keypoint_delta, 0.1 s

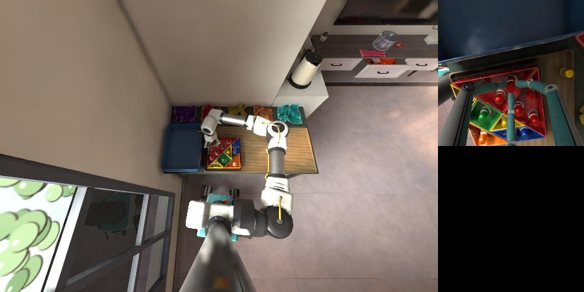R -57 1024 403, 0 100 -1, 66 1 75, 20, tips 0 -16 199, 14 9 199, -15 8 200. Base. Camera 1830, 0 93 36, 100 0 0

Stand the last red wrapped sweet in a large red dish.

R500519499508499513489499491t500508498i488494496m511493496 B500500500
